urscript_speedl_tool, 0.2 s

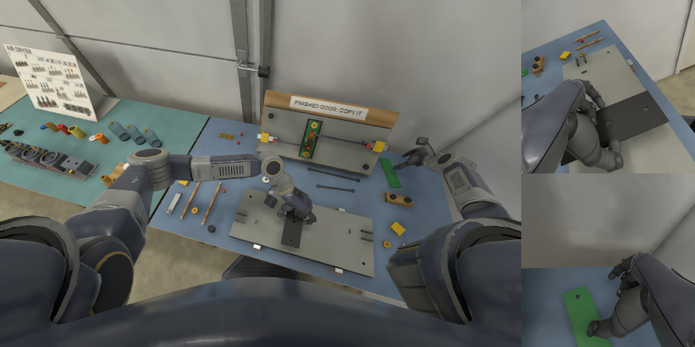R 615 647 432, -24 94 24, 71 0 71, 48, tips 15 3 124, 15 90 125, 6 44 74, -10 40 66, -21 39 59. L 114 604 157, -8 94 -33, -97 0 26, 34, tips 16 -13 111, 15 -80 110, 6 -45 64, -10 -43 57, -22 -41 52. Base. Head 0 60. Camera 692, 0 87 50, 100 0 0

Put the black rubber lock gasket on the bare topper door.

speedl(in_tool([0.000, 0.000, 0.000, 0.00, 0.00, 0.00]), a=5) # right
rq_move(126) # right
set_thumb([0.000, 0.000, 0.000]) # right
set_index([0.000, 0.000, 0.000]) # right
set_middle([0.000, 0.000, 0.000]) # right
set_ring([0.000, 0.000, 0.000]) # right
set_little([0.000, 0.000, 0.000]) # right
speedl(in_tool([-0.020, -0.002, 0.025, -0.10, 0.16, 0.04]), a=5) # left
rq_move(206) # left
set_thumb([0.000, 0.000, 0.000]) # left
set_index([0.000, 0.000, 0.000]) # left
set_middle([0.000, 0.000, 0.000]) # left
set_ring([0.000, 0.000, 0.000]) # left
set_little([0.000, 0.000, 0.000]) # left
set_base([0.000, 0.000, 0.00])
set_head([0.00, 0.00])
